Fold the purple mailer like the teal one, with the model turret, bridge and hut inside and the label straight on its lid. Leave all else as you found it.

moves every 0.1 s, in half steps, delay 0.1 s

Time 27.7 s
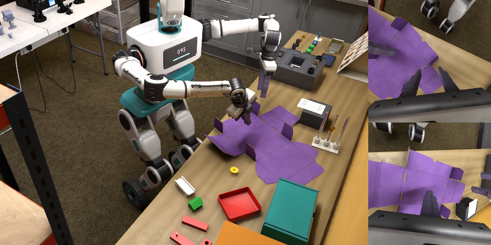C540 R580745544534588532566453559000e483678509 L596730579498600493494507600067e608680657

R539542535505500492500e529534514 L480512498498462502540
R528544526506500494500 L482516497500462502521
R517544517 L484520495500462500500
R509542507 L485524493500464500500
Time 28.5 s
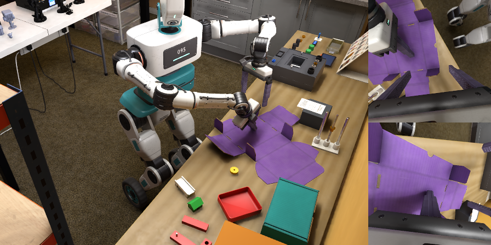C540 R589761553540584537562445556000e490689512 L588738577503600492440508580127e608682654

R498520498
hold
L502500500500500502500
hold
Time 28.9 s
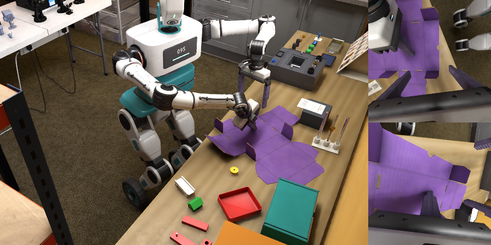C540 R589761553541583537562445556000e490690512 L587740577504600492433509574127e608681653

hold
R488518497 L506500498500502500500
R478514496 L510502497500506500500
R467514495 L510502497500506500500
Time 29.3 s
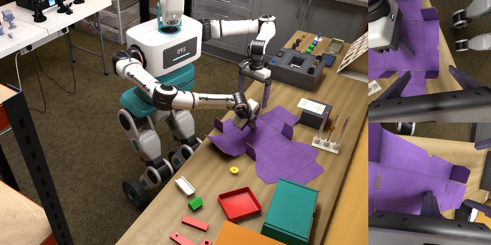C540 R589761552542583537562444556000e488689511 L588740577504600492434509575127e608681654

R465514493 L510500495500506500500
R465514495 L510500495500506500500
R471512494 L508500497502506500500
R488502497498502504500 L510500497500504500500
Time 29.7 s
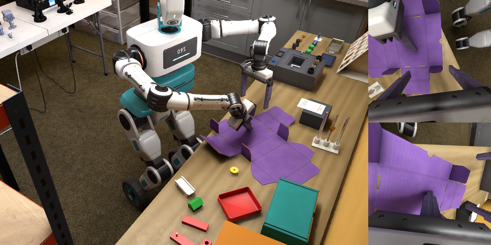C540 R584761551542583537562444556000e484689508 L589740576503600491437509577127e608682654

R508492497498504504500e509482507 L510500495500506500500
R526488498500508502500 L510500497500506500500
R538492497500512502500 L508500497500504500500
R538500499500512500500 L504500498500502500500
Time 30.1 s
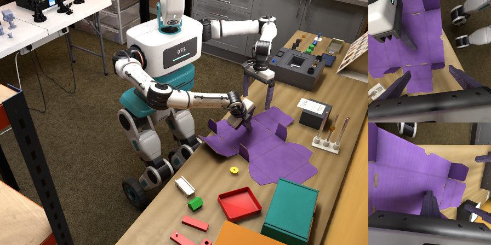C540 R586759551542584535565445553000e487686510 L592740575503600492441508580127e608682653

R532510499500510500500
R518520499500506500500 L500502500
R506522500
R500522498
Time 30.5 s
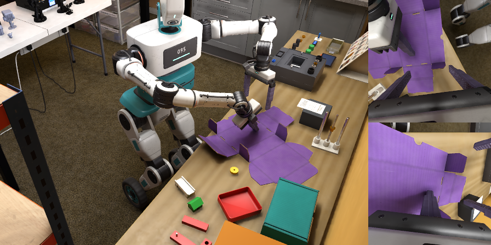C540 R592761551544584532568445549000e490687513 L592740575503600492441508581127e608682653

hold
hold
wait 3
L504502498
hold
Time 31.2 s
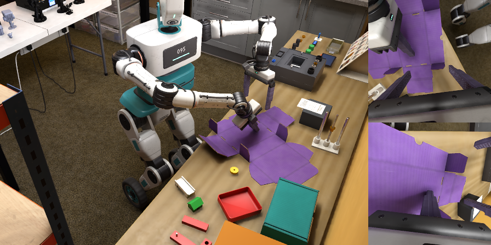C540 R592761551545583533568445549000e490688513 L592740575503600492441509581127e608682653

hold
hold
L506514500500502500500
L508526499
